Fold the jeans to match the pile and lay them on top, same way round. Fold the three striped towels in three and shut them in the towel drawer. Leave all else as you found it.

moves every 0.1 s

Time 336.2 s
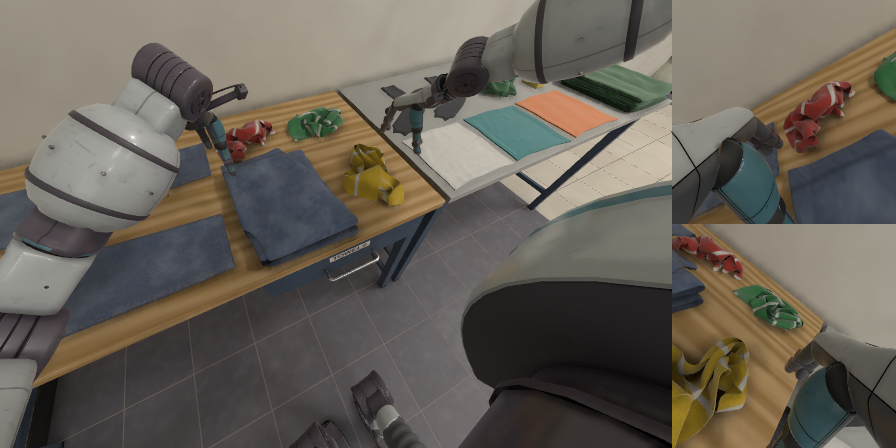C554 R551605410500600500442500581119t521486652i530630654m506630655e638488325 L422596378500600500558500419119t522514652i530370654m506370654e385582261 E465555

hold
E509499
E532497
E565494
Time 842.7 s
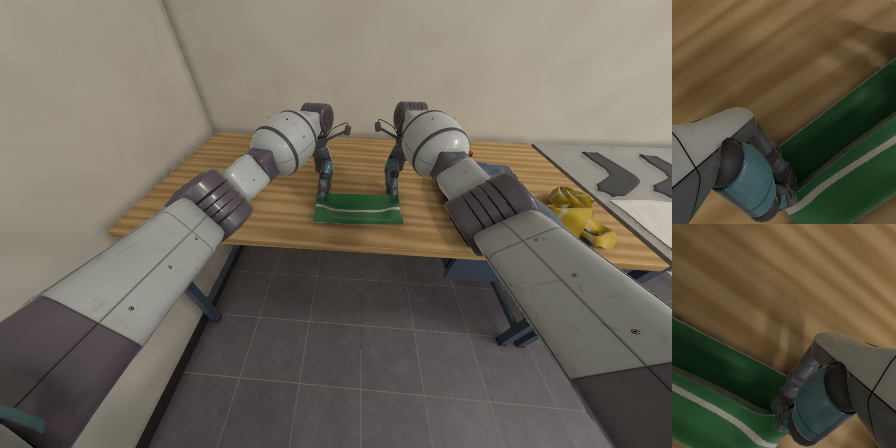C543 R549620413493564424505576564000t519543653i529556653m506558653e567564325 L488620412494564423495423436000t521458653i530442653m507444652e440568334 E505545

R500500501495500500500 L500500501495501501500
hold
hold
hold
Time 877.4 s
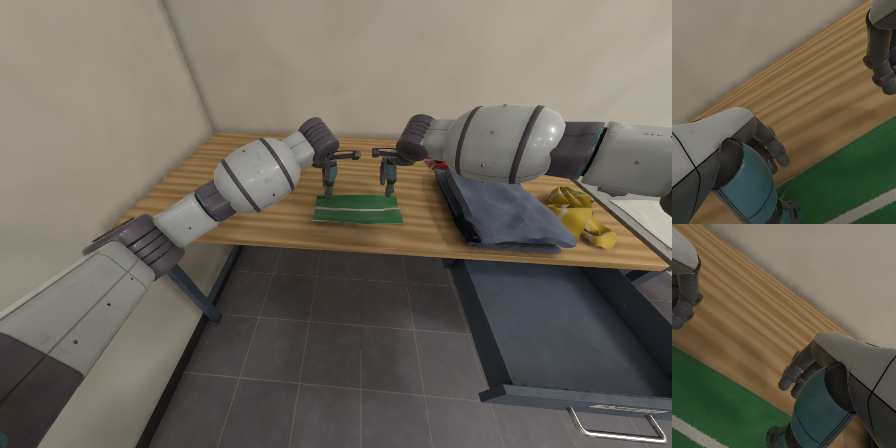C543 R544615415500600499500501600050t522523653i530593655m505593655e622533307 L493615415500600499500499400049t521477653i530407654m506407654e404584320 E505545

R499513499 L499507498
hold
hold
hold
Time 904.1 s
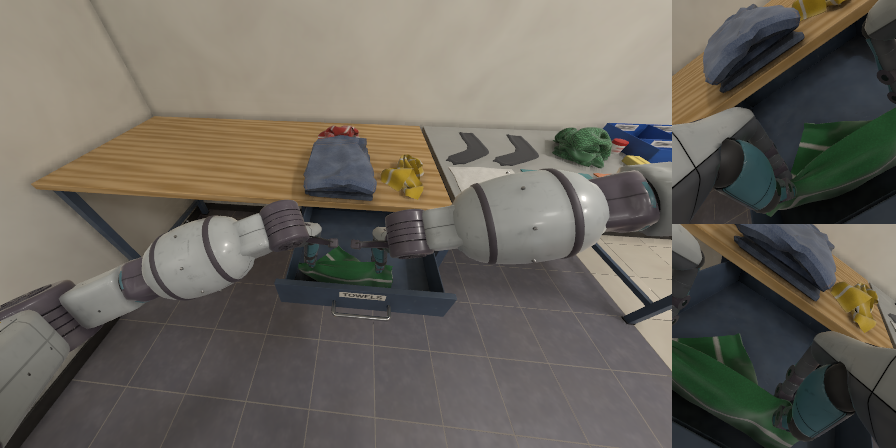C543 R531635348499599490509510599000t521545654i532562655m507562655e632530299 L482635353499599489490489401000t523451653i525432655m506441653e373597291 E505545

R500500500 L500500500
hold
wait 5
R503501502 L504500500
R507502504 L507500500
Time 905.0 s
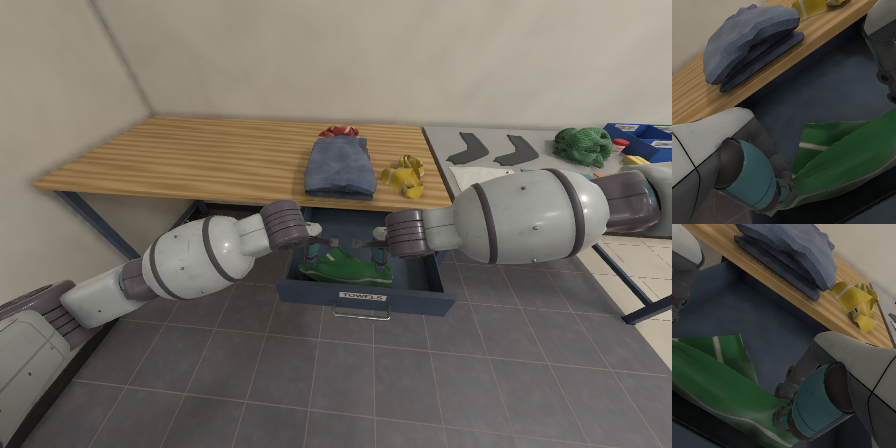C543 R531635348499599490509511599000t521545654i532562655m507562655e632530299 L482635353499599489490489401000t523451653i525432655m506441653e373598291 E505545

R511503506 L511499501
R513504508 L513498502
R515505509 L515498502
R515506509 L515499502
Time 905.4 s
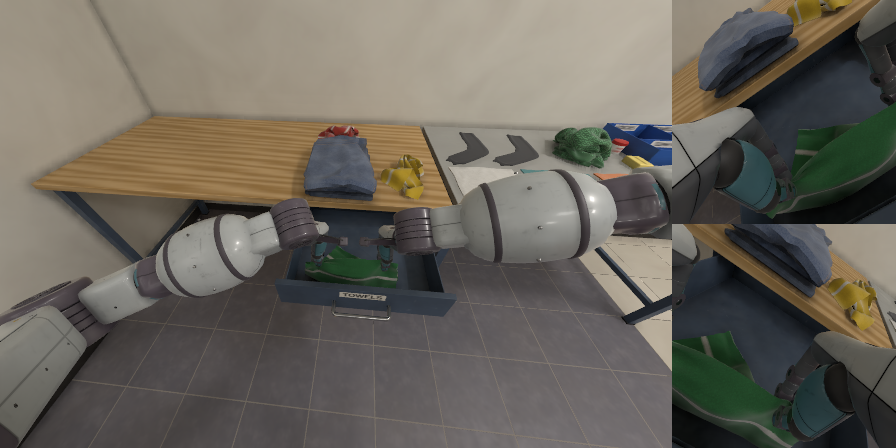C543 R537637352499599489509511599000t521545654i532562655m507562655e635530297 L487634354499599489490489401000t523451653i525432655m506441653e378599294 E505545

R514506509 L515499503
R514506509 L515499503501500500500
R514505510 L515499503e513502510
R513505510 L515499502e513501511
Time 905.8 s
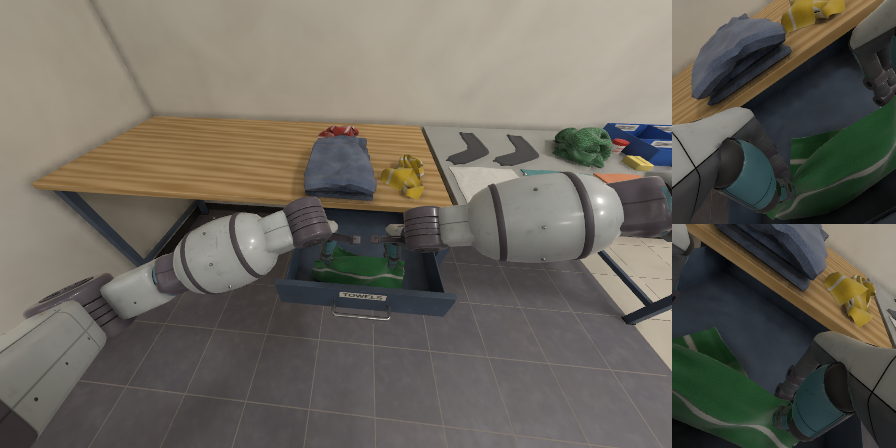C543 R543639356499599489509511599000t521545654i532562655m507562655e637530294 L494634355499599490490490401000t523451653i525432655m506441653e384601298 E505545

R513505510 L514499503
R513506510 L514499503
R513506510 L514500503
R513507510 L515500503
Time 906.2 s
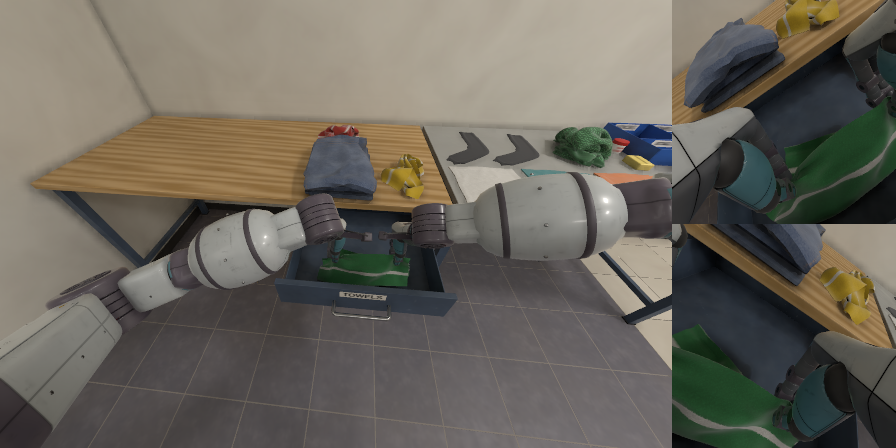C543 R548641359499599489509511599000t521545654i532562655m507562655e639531292 L499633356499599490490490401000t523451653i525432655m506441653e390602301 E505545

R513507510 L515499504
R512506510 L514499504
R510505509501501500500 L511499503
R507504506e503505497 L507500502
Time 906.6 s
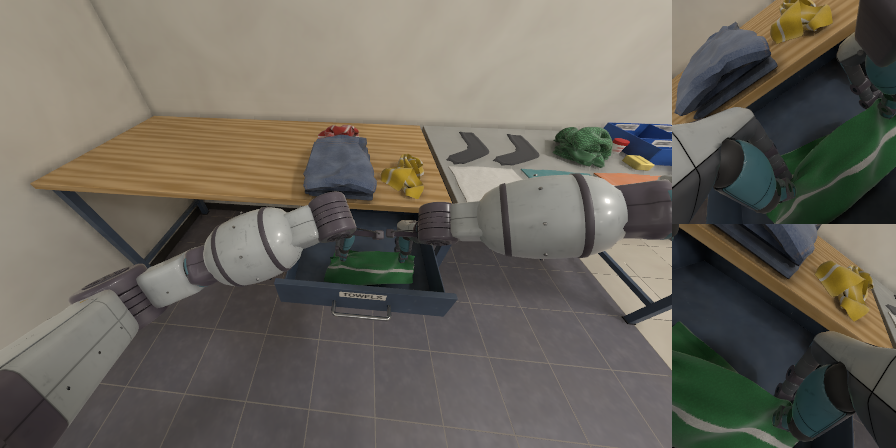C543 R553644364499599490510510599000t521545654i532562655m507562655e640531291 L506633357499599490490490401000t523451653i525432655m506441653e395603304 E505545

R503502503e502504498 L504500501
R501500501e501501499
hold
hold
hold
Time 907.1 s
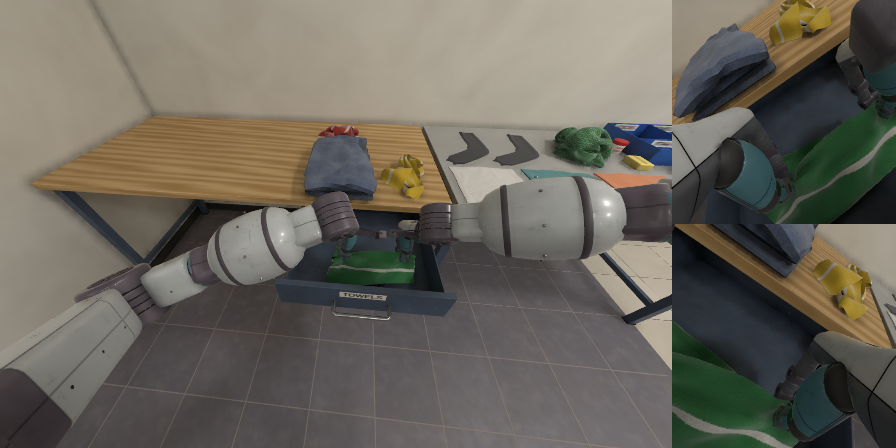C543 R554644365499600490510510599000t521545654i532562655m507562655e640533291 L507633358499599490490490401000t523451653i525432655m506441653e396603304 E505545

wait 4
R501502501499500500500 L500501504
R501503502 L500504507499500500500
R502504503499500500500 L501506511
R502504504498500500500 L501508514498500500500
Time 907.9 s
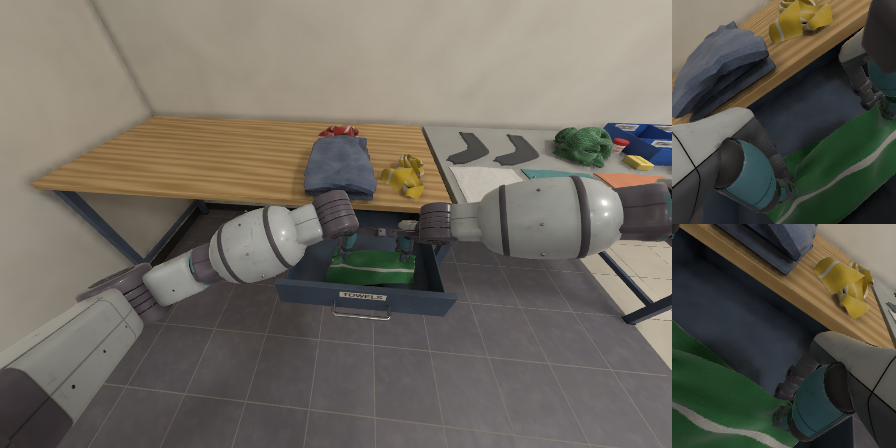C543 R555646365499599489510511599000t521545654i532562655m507562655e640533292 L507634360499599489490489401000t523451653i525432655m506441653e397603305 E505545

R502505505 L501509515
R502505505499499500500 L501510514499500500500e504498504
R502505504499499500500 L501511512499500500500
R502505504498500500500 L501511512499500500500
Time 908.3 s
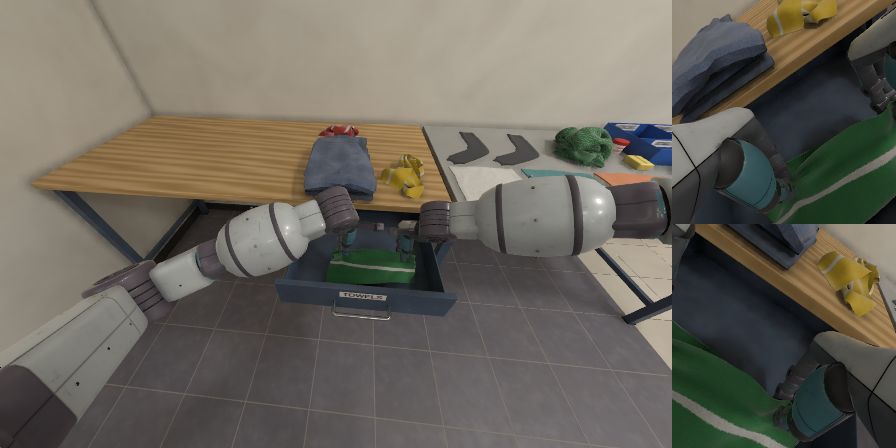C543 R556647367499599487509513599000t521545654i532562655m507562655e639533293 L507638366499599487490486401000t523451653i525432655m506441653e399603306 E505545

R502505504 L501512512499500500500
R502506504499500500500 L501512512499500500500
R502506504499500500500 L501513511499500500500
R502506504499500501500 L501514510499500500500
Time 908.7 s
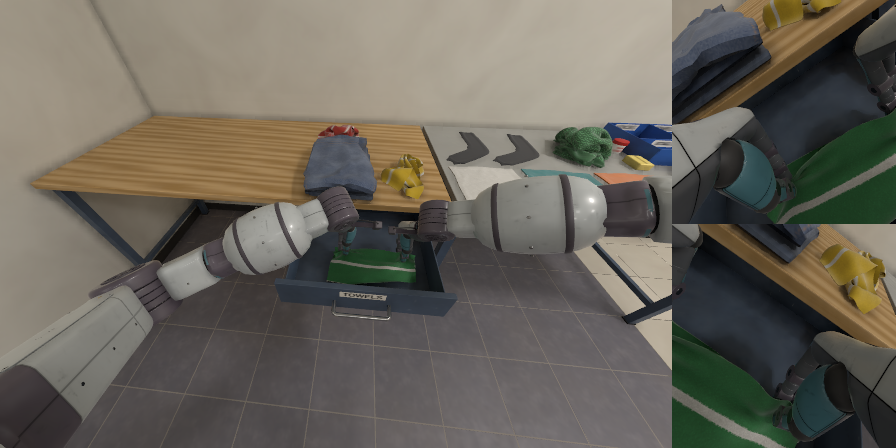C543 R556650368499599485509515598000t521545654i532562655m507562655e637534294 L508643371498599485490485402000t523451653i525432655m506441653e401604306 E505545

R501506504499500501500 L501514510499500500500
R502507504499500500500 L501514509499500500500
R502507504499500500500 L501515508
R501508503499500500500 L501516508
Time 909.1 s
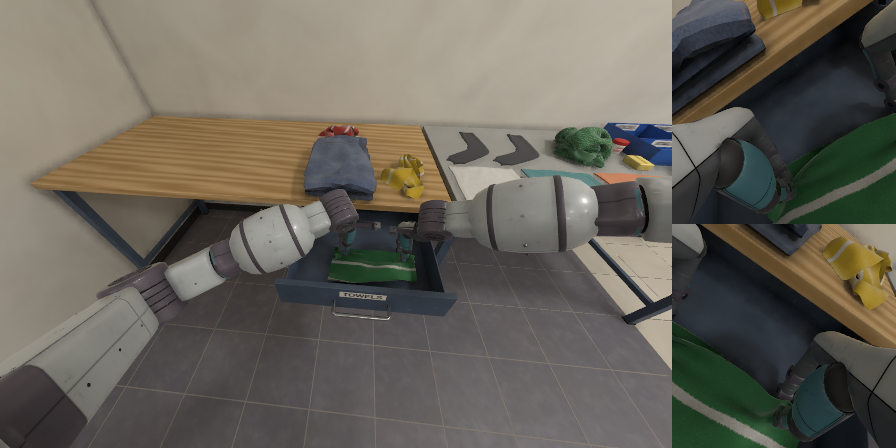C543 R557652370498599483509517598000t521545654i532562655m507562655e636535295 L508649375498598483490483402000t523451653i525432655m506441653e403605306 E505545

R500509502 L501515507500500500500e503501500
R501509502 L500514506e502501500
R502508502 L500512505e502502499
R501506501 L500510503e501503499
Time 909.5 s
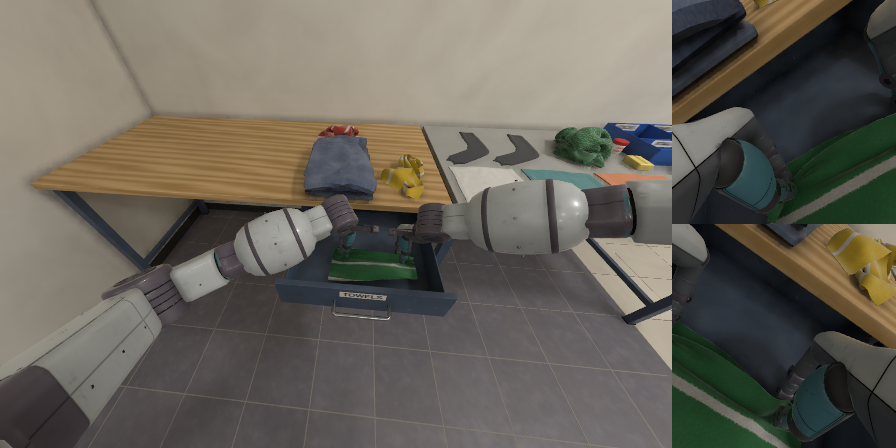C543 R557656371498598482509518598000t521545654i532562655m507562655e635536296 L508655378498598482490482402000t523451653i525432655m506441653e405606306 E505545

R500503501 L500505501
hold
hold
hold
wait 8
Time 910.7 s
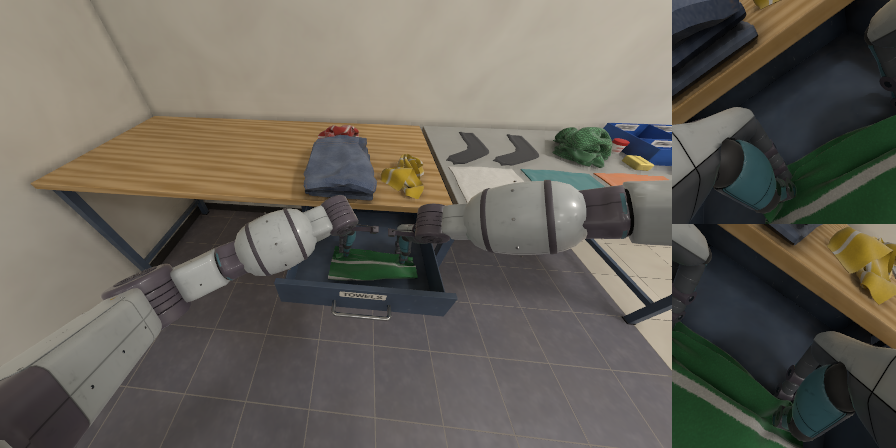C543 R558657372498598482509518598000t521545654i532562655m507562655e635537297 L509656379498599483490483402000t524451653i525432655m506442653e405606306 E505545

R500501503 L499505500498499500500
R501500505499500500500 L499504501
R501499507498500500500 L500504502498500501500
R501498508 L500503502498500501500
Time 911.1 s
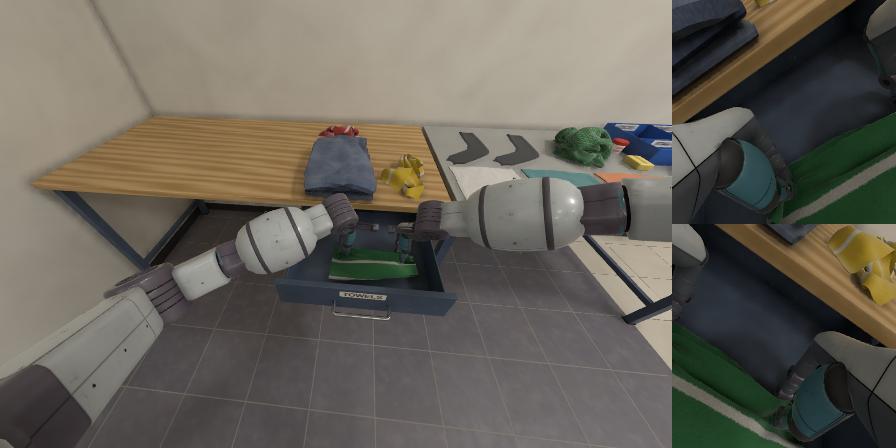C543 R558656373498598481509519598000t521545654i532562655m507562655e634536298 L509656379499598482491482402000t524451653i525432655m506442653e405606307 E505545

R500498507499500500500 L499503501497500501500
R500498506499501500500 L499503501
hold
R500500502499500500500 L500502500499500500500
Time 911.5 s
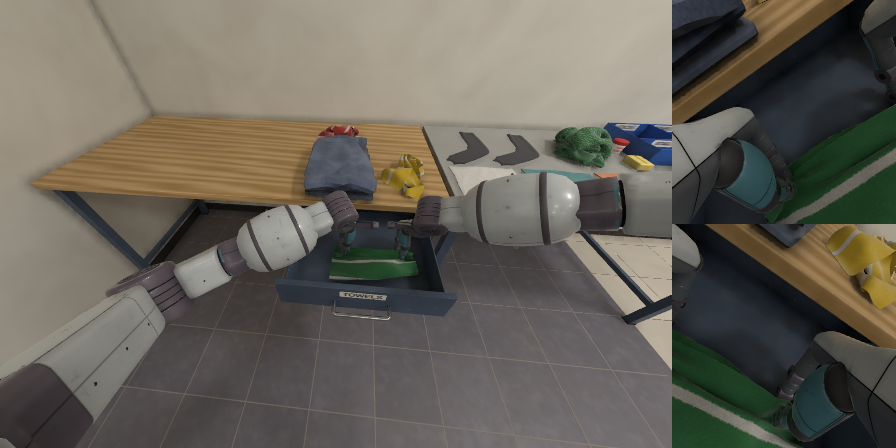C543 R558656375498598480510520597000t521545654i532562655m507562655e633535299 L508656380498598479491479403000t524451653i525432655m506442653e406605308 E505545

hold
R500500500
hold
Rt503530488i497483492m499492495 Lt501474489i504522491m500504498
R500500501t502514495i498500499m499504498 L500502500t499490495i504508496m499492501
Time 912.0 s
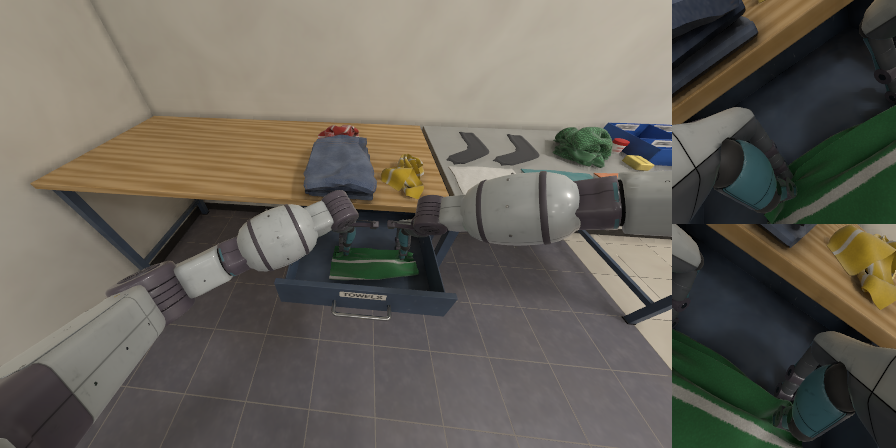C543 R558655375498598479510521597000t521545653i533561655m506563655e633535299 L508655380498598479491479403000t525451653i528432656m506442653e406605308 E505545

R500500502t501494499i499518502m499516500 L500502501t497510499i503490499m499481502
R501500503501500500500t501484500i498517500m500522501 L500502502501500500500t496519500i501483500m500475502
R501500503t501480501i498520500m500520501 L500502503t497522501i501481500m500481501
R500500502501500500500t500488501i498512499m500510500 L500501503t499514501i501482500m500487500
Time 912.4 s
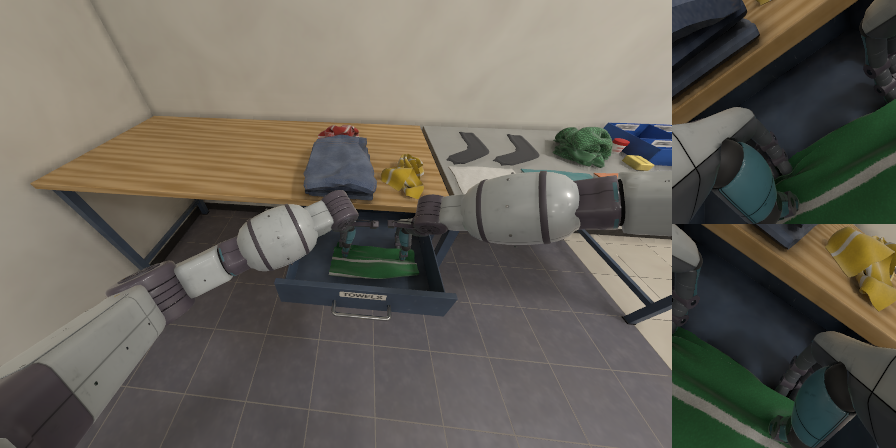C543 R558655376498598480510520597032t522531653i530582655m506585655e633535299 L508655381498598480491480402030t521469653i530419654m506418654e406605308 E505545

R500500503i499507499 L501502503500500500500t500504500i501486499m500491500
R500500503501500500500 L501502503501500500500i501489500
R500500503t500501500 L500502502m500496501
R501500503501500500500 L500502502i500495501
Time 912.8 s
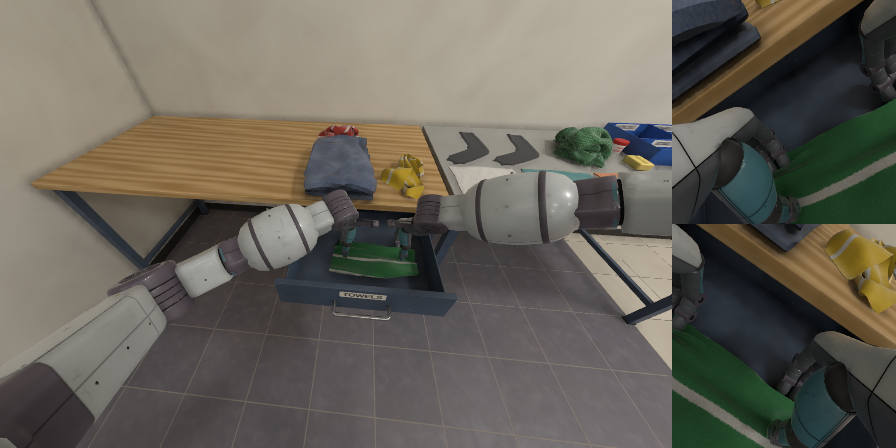C543 R558655377498598481510519598036t522530653i530586654m506586655e632535299 L509655382498598481491481402039t522470653i530410653m506412654e407605308 E505545

R501499503 L500502503500500500500i500497502
R501499503501500500500 L500502503i500499502m500499501
R500500503 L500502502500500500500i500500502m500500501
L500502502m500501501
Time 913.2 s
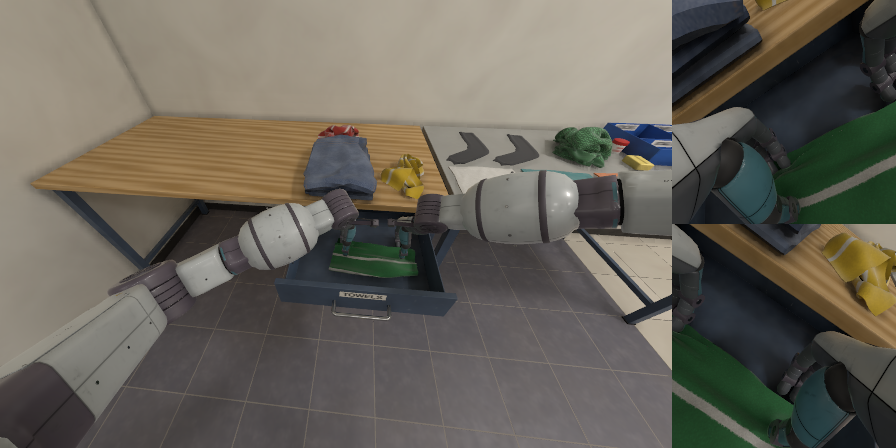C543 R558655379498598482510518598036t522530653i530586654m506586655e632535299 L509655383498598482490482402039t522470653i530411654m506411655e407605308 E505545

R500500502 L500502501500500500500i500499501
Li500499501m500501500
hold
Li500499500m501501500
R500501500 Li500499500m500501500
hold
Li500500501
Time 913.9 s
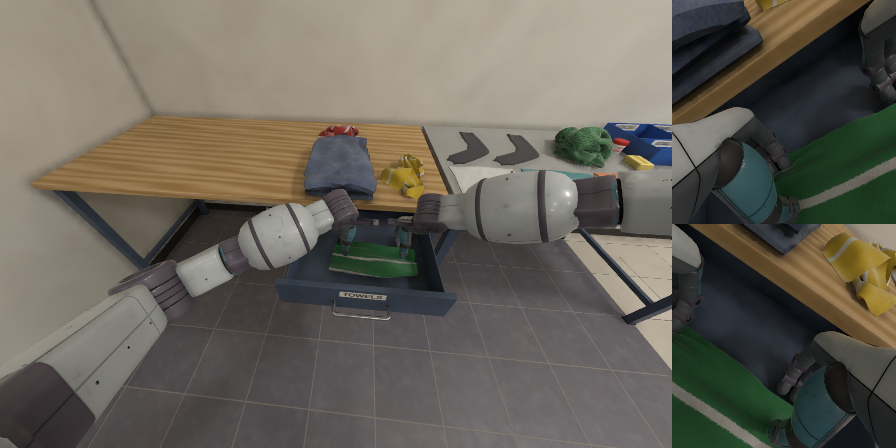C543 R558655379498598482510518598036t522530653i530586654m506586655e632535299 L509655383499598483490483402037t522470653i530413655m506414655e407605308 E505545

R500500502501500500500 L500502501501500500500i501500500
R501500506503500500500e502505498 L500501505502500500500i500501500
R501499509506500500500 L500500509504500500500
R501497510508500499500 L501497510507500500500i500499500
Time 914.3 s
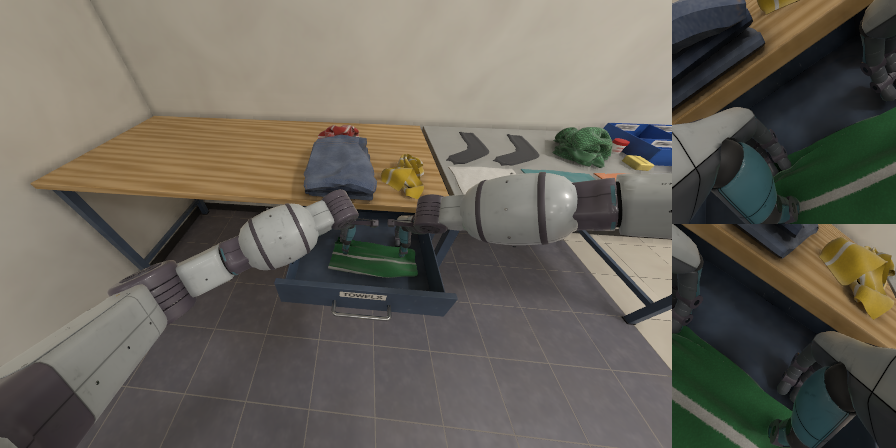C543 R558655381498599487510513599036t522530653i530586654m506586655e633537298 L509655385499599486490486401036t522470653i530414655m506414655e407605308 E505545

R500494508508499499500 L501494507508500500500
R500490502507500499500 L500489503507500499500
R500486498506500500500 L499485499505500499500
R499482496505500500500i500499500 L500482497505500500500i500501500e494494501
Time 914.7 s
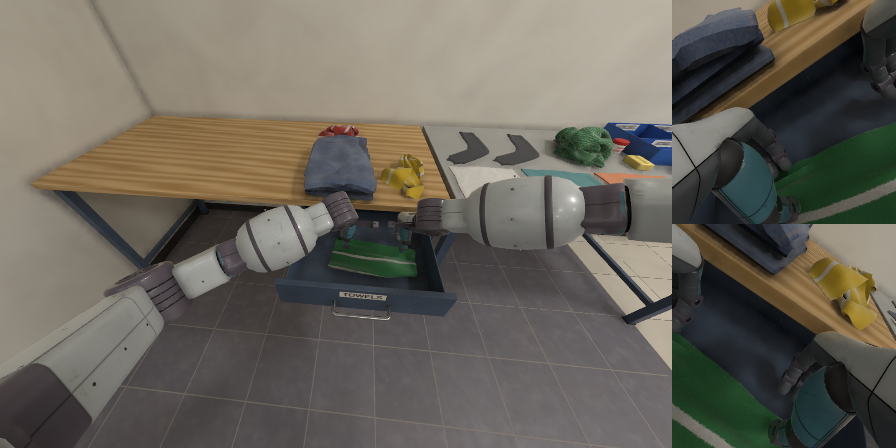C543 R559652383500600496510504599036t522530653i530586654m506586655e635537296 L509652388499600495490495401036t522470653i530414655m506414655e405605307 E505545

R500481496503500500500 L500482497504500500500
R500482496502500500500 L500482498
R499484496 L499484497
R500485495 L499484496500500500500
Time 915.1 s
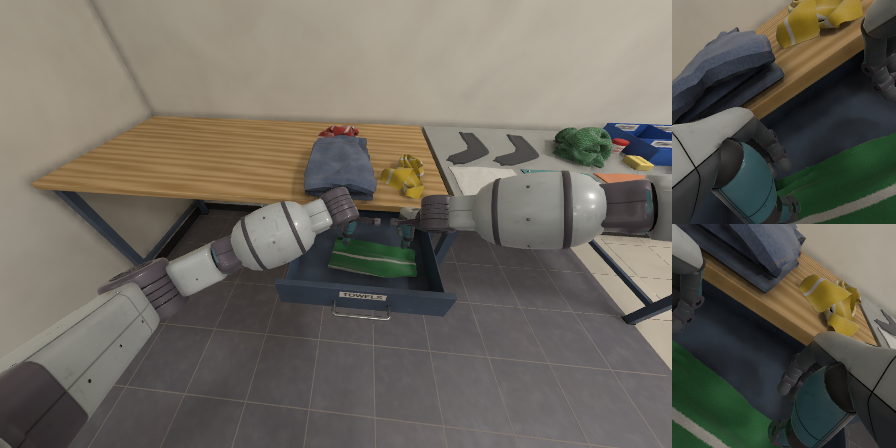C543 R558643382499600501509499600035t522530653i530585654m506586655e638534293 L509644387500600500490500400036t522470653i530415655m506414655e403603308 E505545

R500484494 L498485495
R501484494e505495494 L498484494
R500485493 L498484493
R501485493 L498485493
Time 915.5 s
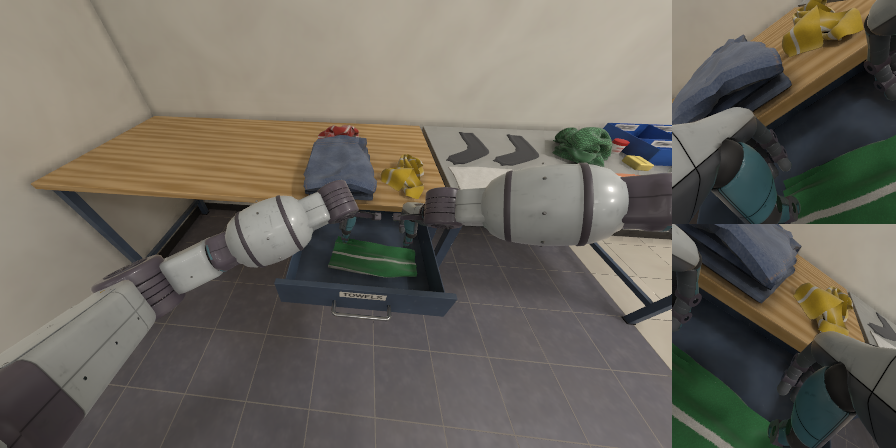C543 R559637379499600501509499600035t522530653i530585654m506586655e641531291 L508637384500600500490500400036t522470653i530415655m506414655e402601309 E505545

R501485492 L498485492e495494503
R501485491 L497485492e494493503
R500487491 L497486492
R500489494 L497489493
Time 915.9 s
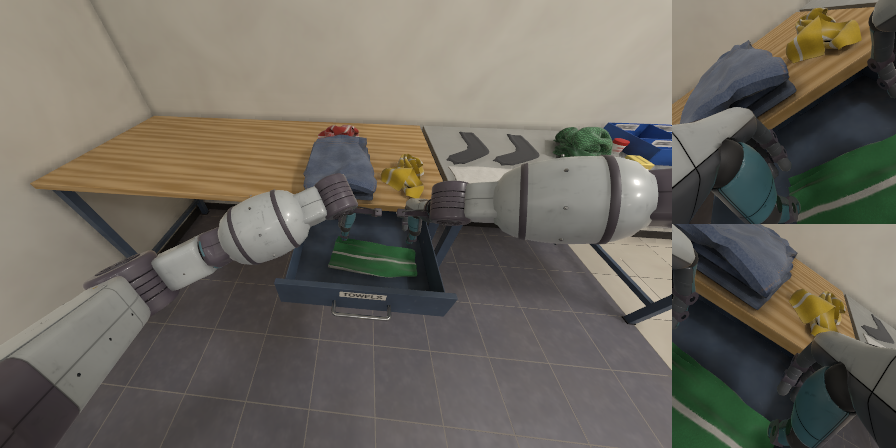C543 R559630375499600501509499600035t522530653i530585654m506586655e643527287 L507630381500600500490500400036t522470653i530415655m506414655e400599309 E505545

R500494495 L498493495
hold
hold
hold
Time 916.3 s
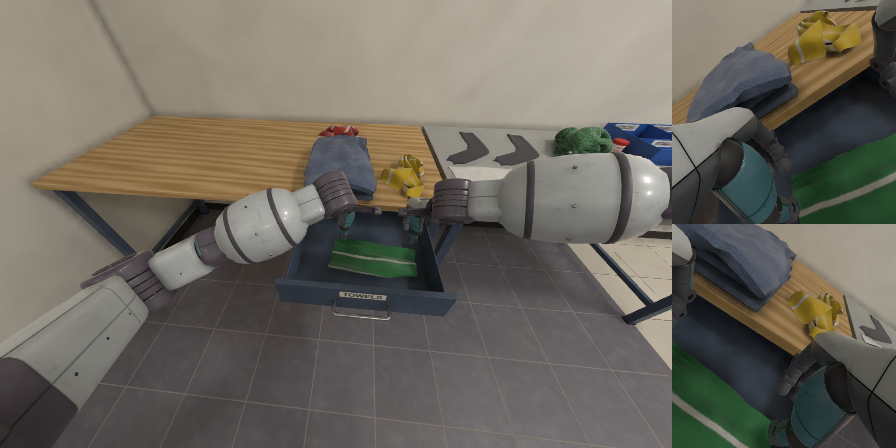C543 R559628374499600500510500600035t522530653i530585654m506586655e644526287 L506628379500600500490500400036t522470653i530415655m506414655e399598309 E505545

hold
R502492499500501499500t500497500i500503501m500502500 L500491498501500500500t500503501i500497500m500497500
R504483499500502499500t500493500i500507501m500506500 L501482497t500506501i500493500m500494500
R506474498500504500500t500490500i500510500m500509500 L501471495502500500500t500507500i500493500m500493500
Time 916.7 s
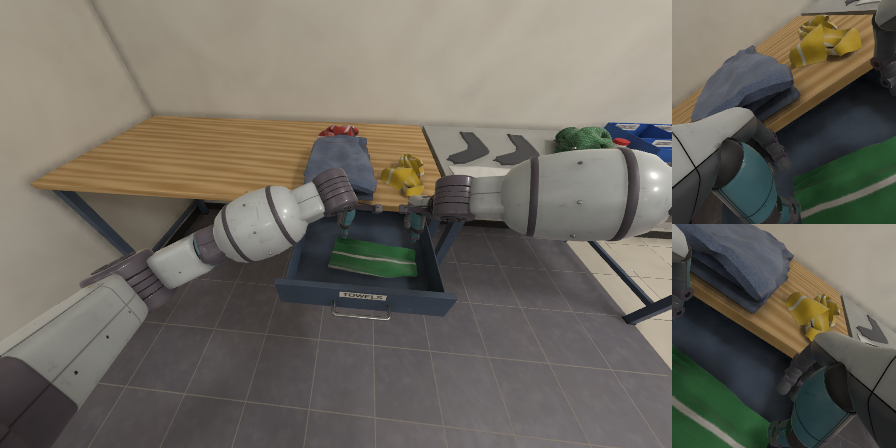C543 R560625374500600501511499599040t522528653i530588655m506589655e644524286 L507625379500600501491501400041t521473654i530412655m506411655e399597310 E505545

R508470496500506500500t500489500i500511500m500511500 L501465493502500500500e500487508
R510469495500506500500t500489500i500511500m500511500 L501461492502500499500e499485509
R511471494499506499500t500492500i500508500m500508500 L501462492502500499500e501486509
R512475494499507499500 L502467491502500500500e502488509
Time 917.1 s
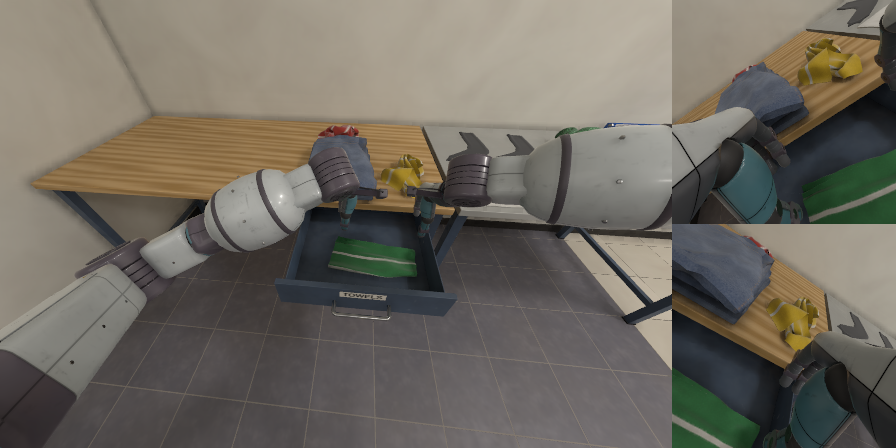C543 R564613372500600500519500598066t522515653i530602655m506602655e647519281 L507610376501600504490504401050t521478653i530407655m506407655e399592313 E505545

R514478495499508500500 L502468491502500500500
R516482494498510501500t500499500 L502470490502500500500
R517482494497512501500 L503470490502500500500
R519483492497513501500 L504473489502500500500
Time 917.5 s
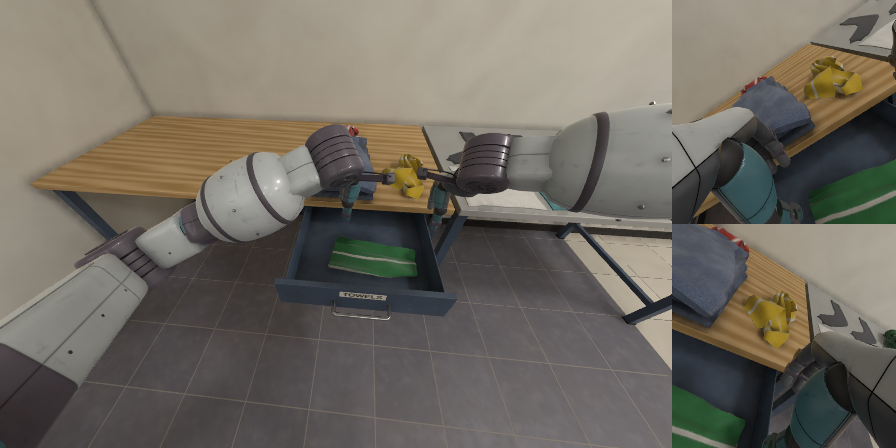C543 R570604369499600498534502594070t521513653i530603655m506603655e649515276 L508596372501600508491508401050t521478653i530407655m506407655e400588316 E505545

R522484492498513500500 L504474488502500500500
R524487491497513500500e508498487 L505475487502500500500e506489508
R525488490497513501500 L506476486502500500500e507487509
R527491489497513501500 L506478486502500501500
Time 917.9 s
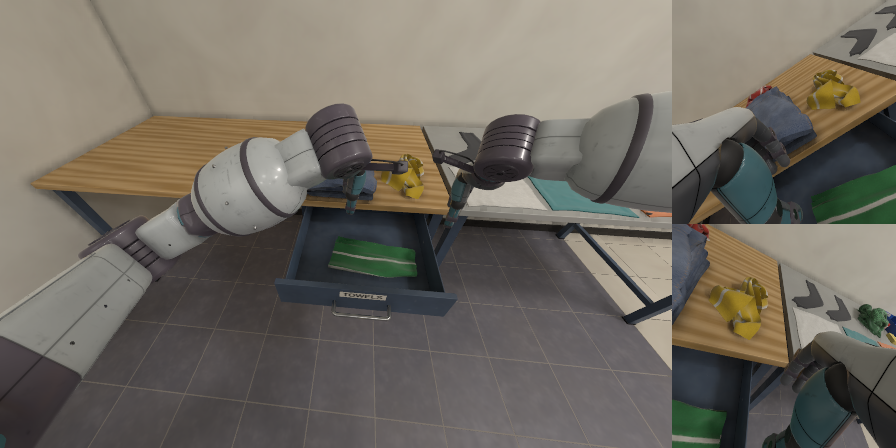C543 R580598365497600495551506586070t521513653i530603655m506603655e653514270 L510586366502599511491511401050t521478653i530407655m506407655e403584320 E505545

R527492489498513500500 L506479486502500501500
R523495491498511500500 L505484488502500500500e506489507
R517497494498508500500 L504489491e501487506
R509499497 L502495496e500491504
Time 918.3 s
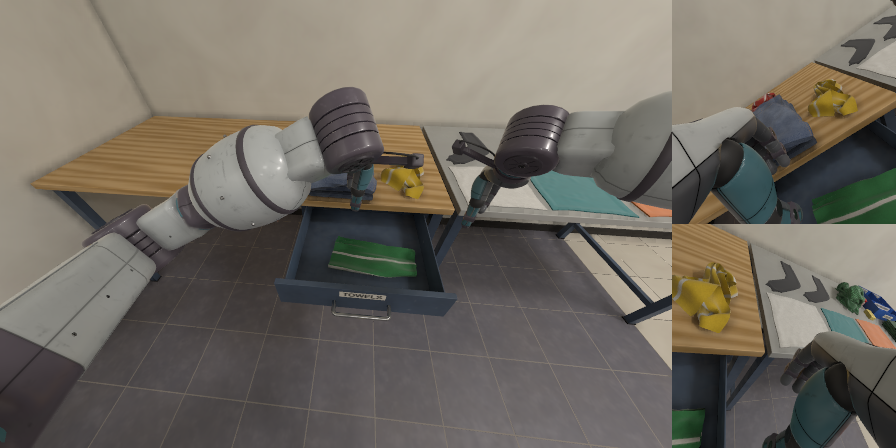C543 R589596362495600494563508577070t521513653i530603655m506603655e656513265 L512579362501599514491514401050t521478653i530407655m506407655e405579323 E505545

hold
hold
R500500500500500500500
R500500500
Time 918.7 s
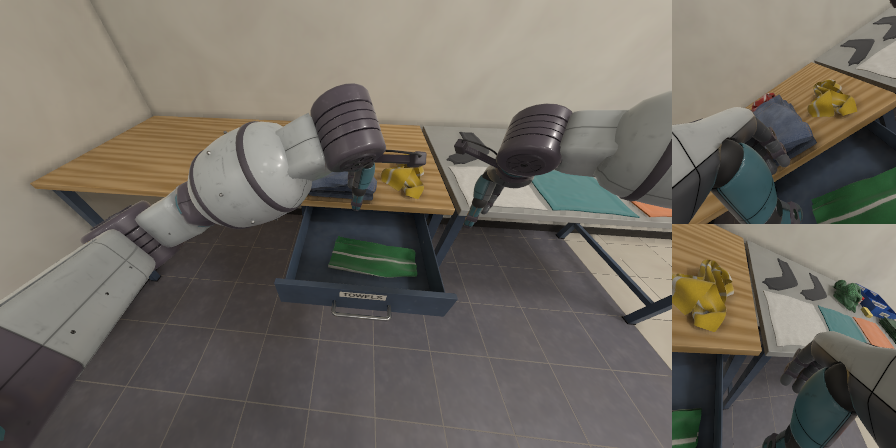C543 R591595361495600493565509576070t521513653i530603655m506603655e656513264 L513578361501599514490514401050t521478653i530407655m506407655e405578323 E505545

B507504499
B518511499
B532519498
B542526497
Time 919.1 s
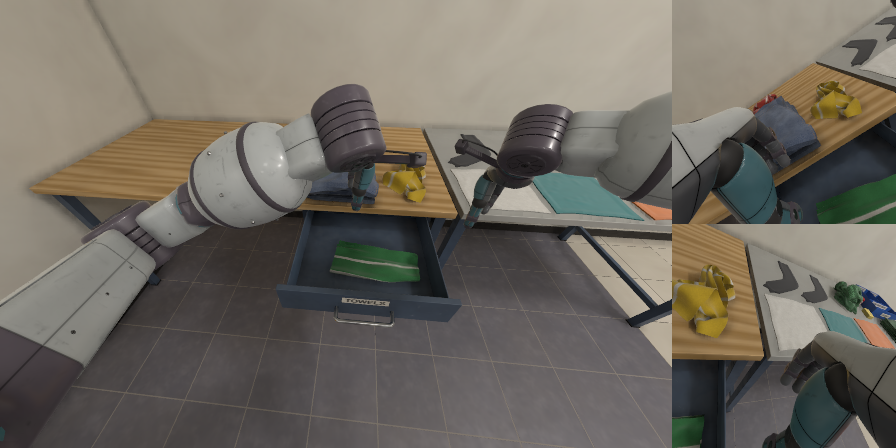C543 R590595362494600494565508576070t521513653i530603655m506603655e655514268 L512577361501599515490515402050t521478653i530407655m506407655e403579327 E505545

L497504505 B549530497
B551531497
B549530497
B544526496
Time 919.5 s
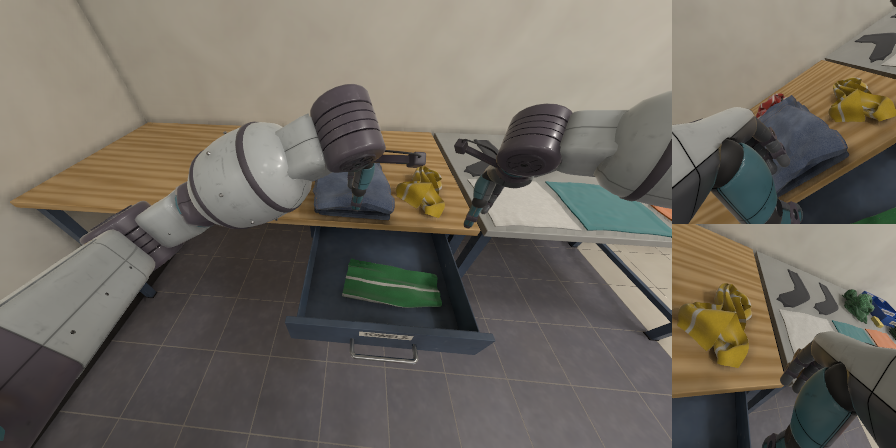C543 R591595361495600493565509576070t521513653i530603655m506603655e655513266 L513578361501599514491514401050t521478653i530407655m506407655e404578325 E505545

B534521497
B522513498
B509506500
hold
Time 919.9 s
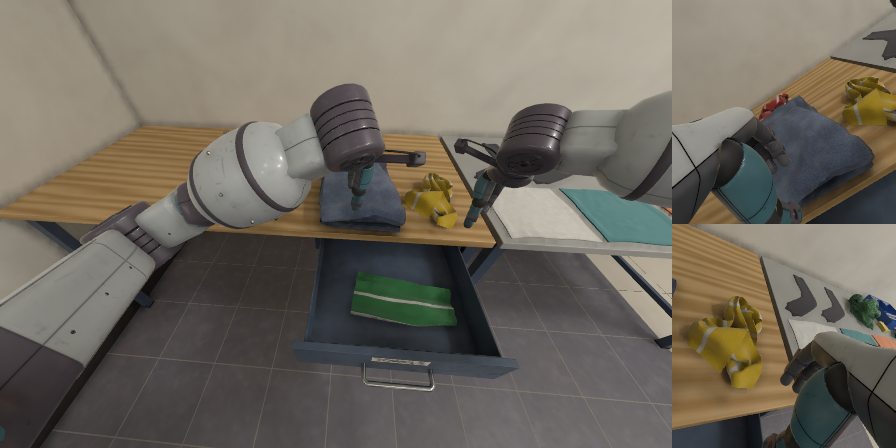C544 R591596361495600493565509576070t521513653i530603655m506603655e657513263 L513579361502599513490513401051t521478653i530407655m506407655e406578322 E505545

hold
hold
hold
hold
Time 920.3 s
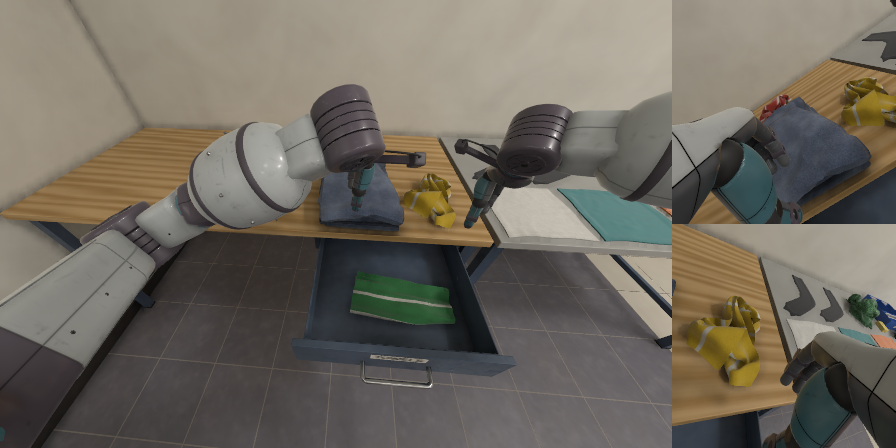C543 R590595361495600493565509576070t521513653i530603655m506603655e656513265 L512578361501599514490514401051t521478653i530407655m506407655e405578323 E505545

hold
hold
hold
hold
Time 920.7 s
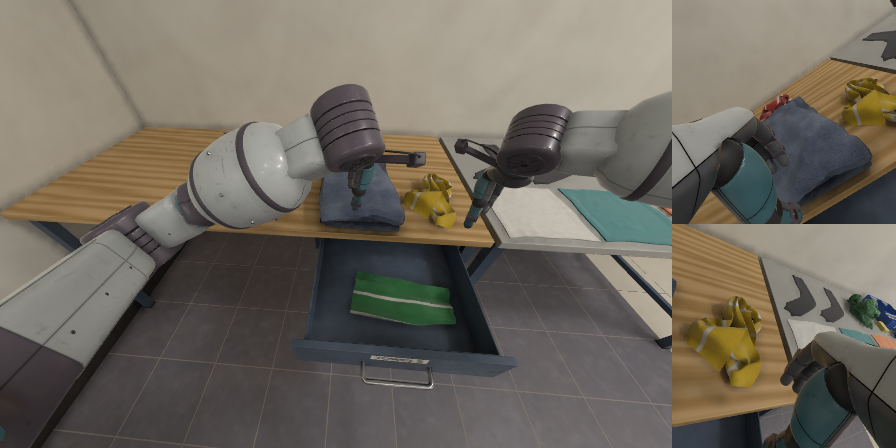C543 R590595361495600493565509576070t521513653i530603655m506603655e656513265 L512578361501599514490514401051t521478653i530407655m506407655e405578323 E505545

hold
R501501503499503501500t500504500i500497500m500496500
R502501505499506502500t500507500i500493500m500493500
R503501508499510502500t500510500i500490500m500490500
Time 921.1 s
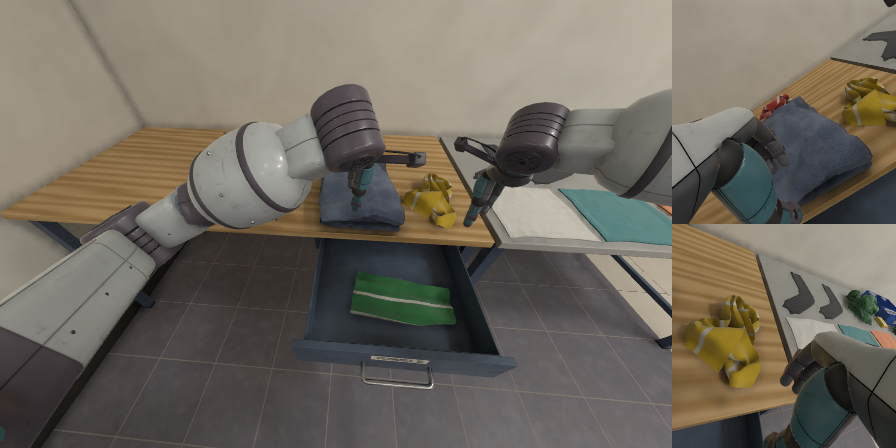C543 R591596362494600493567510574067t522514653i530602655m506601655e656513266 L512578361501599514490514401051t521478653i530407655m506407655e405578323 E505545

R505502510498512503500t500509500i500495500m500495500
R504503511498513503500t500503500i500495500m500495500
R504504512498514503500t500503500i500496500m500497500
R504504512498514503500t500501500i500497500m500499500
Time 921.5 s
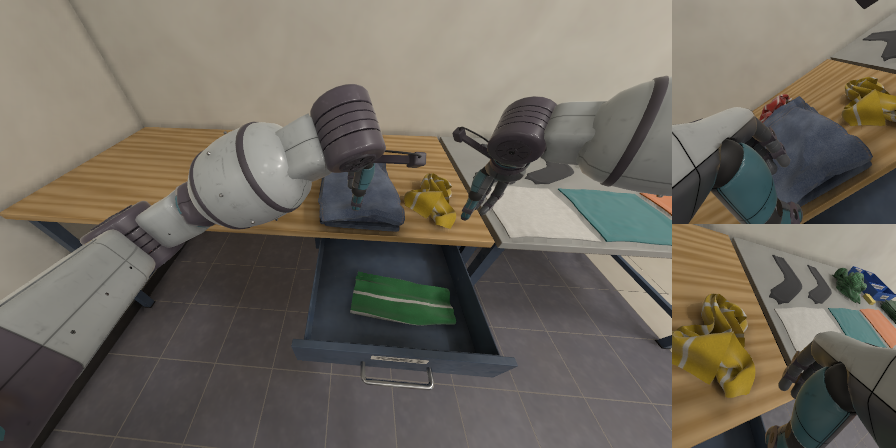C543 R592597367487599492580515558049t522523653i530592655m506592655e653512271 L512578361501599514490514401051t521478653i530407655m506407655e405578323 E505545

R504504511498514504500t500510498i500493499m500496499
R503504510498514504500t500501500i500499500m500499500
R504505510498513503500e493504512
R503506511498513503500e493505512
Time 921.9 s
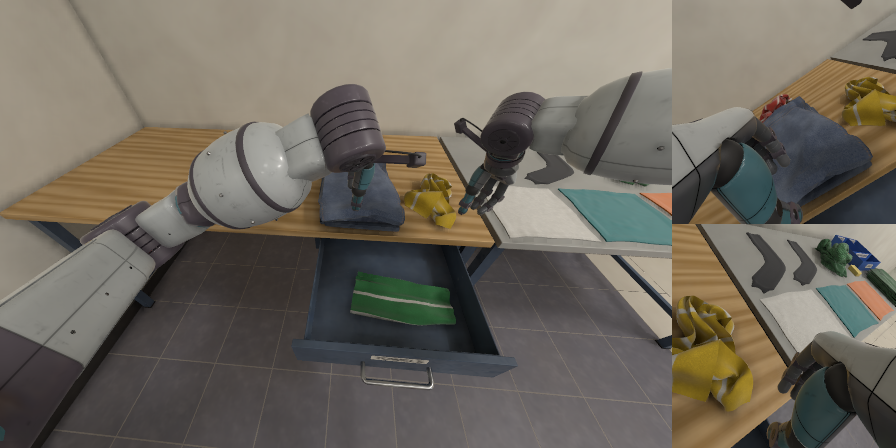C543 R593599371480598492589522540043t522527653i530589655m506590654e650513276 L512578361501599514490514401051t521478653i530407655m506407655e405578323 E505545

R503506511498514503500e493505512
R503506510498514504500
R502506509499513504500
R502508509499513504500
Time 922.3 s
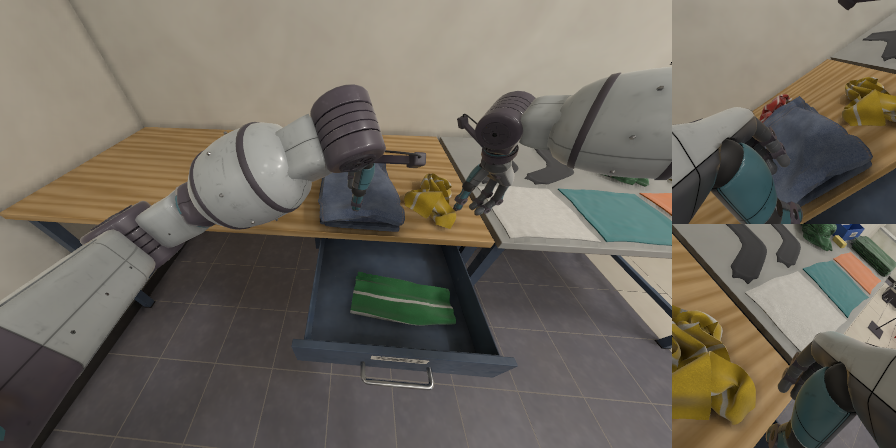C543 R594601375474596494593527523045t521525653i530590655m506591654e647515280 L513578361501599514490514401051t521478653i530407655m506407655e405579323 E505545

R502508509500513504500
R503508510500514504500
R502509509500514504500
R502510509500513505500
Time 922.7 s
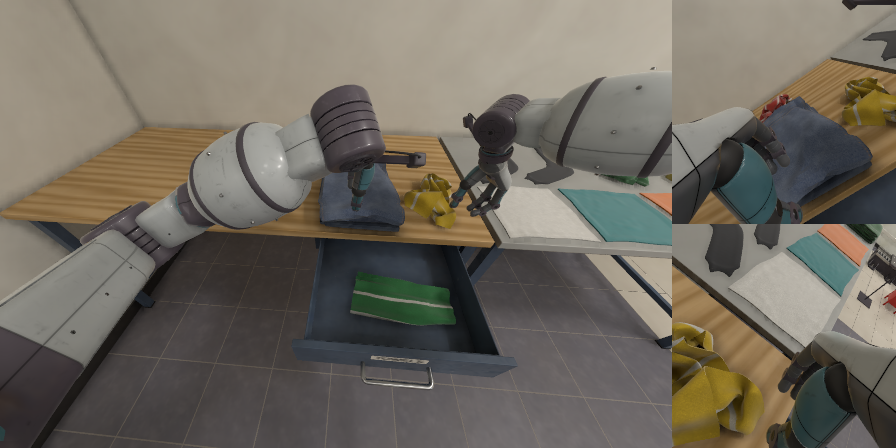C543 R595605380466594500594534502045t521525653i530590655m506591654e645517283 L512578361501599514490514401051t521478653i530407655m506407655e405579323 E505545

R502511509500513505500
R502511509500514504500e497510506
R500511508500513504500
R500509506501510504500
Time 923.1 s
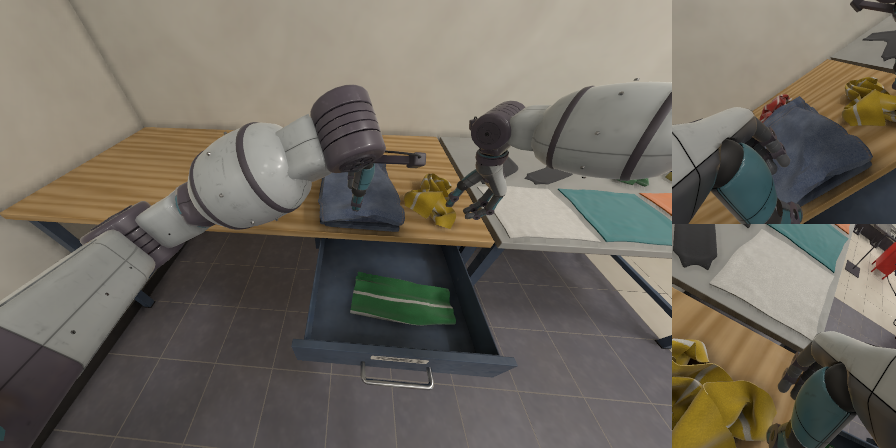C543 R595610384461592507590540483045t521525653i530590655m506591654e643521286 L512578361501599514490514401051t521478653i530407655m506407655e405579323 E505545

R500506505501508503500
R501503502
R500501501
R500500500
hold
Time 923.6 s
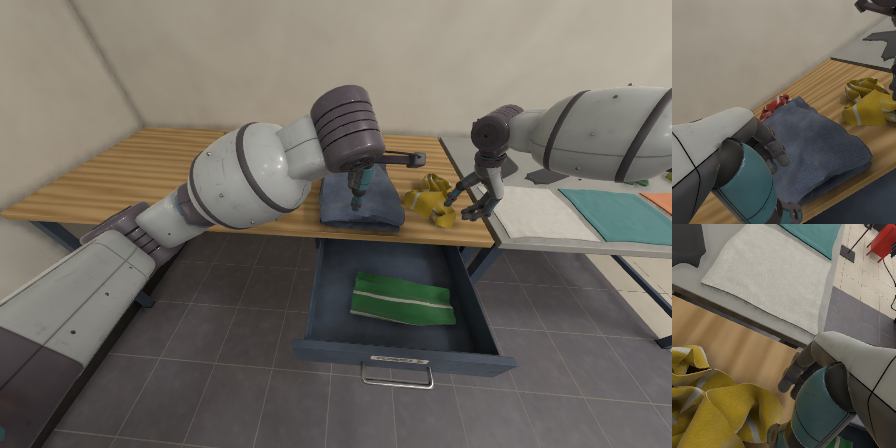C543 R595611385459591511588542477045t522525653i530590655m506591654e643522287 L512578361501599514490514401051t521478653i530407655m506407655e405579323 E505545

hold
R501502500
R501505500
R501509501
R501511501
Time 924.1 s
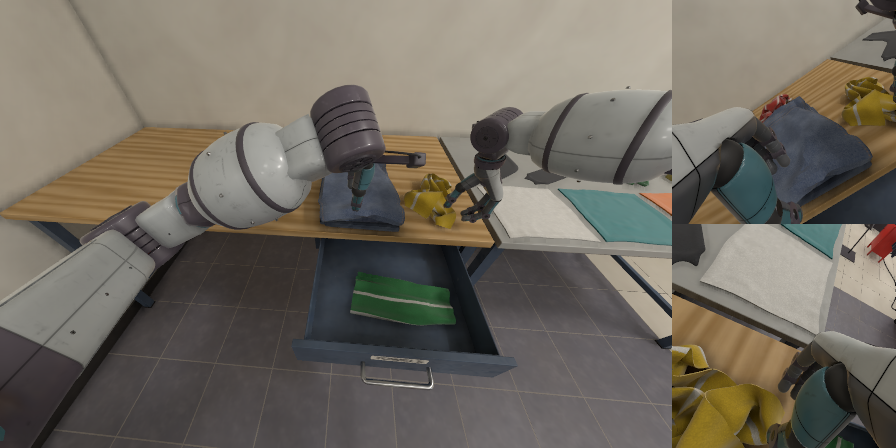C543 R596613385459591511588542478045t522525653i530590655m506591654e643523287 L512578361501599514490514401051t521478653i530407655m506407655e405579323 E505545

R500511501
R500511501
R499511502
R498511501
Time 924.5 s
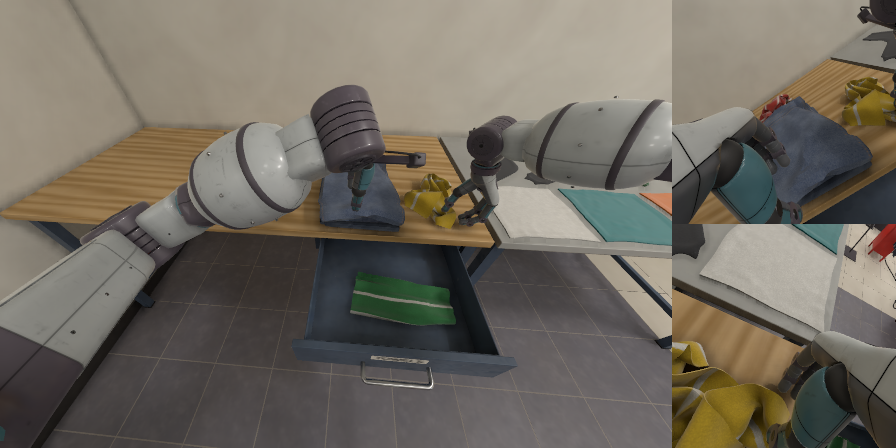C543 R595618386459591511588542478045t522525653i530590655m506591654e642524288 L512578361501599514490514401051t521478653i530407655m506407655e405579323 E505545

R496508502
R494505502
R491502502
R489500502e496503505
